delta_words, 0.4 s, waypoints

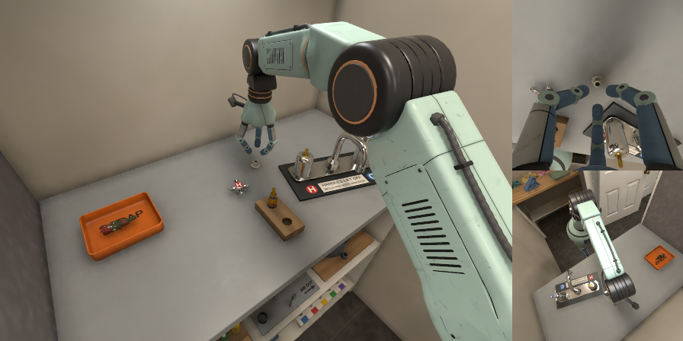R 23 420 602, 0 100 0, 91 0 41, 29, tips 0 -23 146, 20 11 146, -19 11 146. Base. Camera 490, 3 64 77, 100 -5 0

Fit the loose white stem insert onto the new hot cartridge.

R left 1 down 44 away 1 tipaway 0 open 1t500500500i500500500m500500500 B500500500
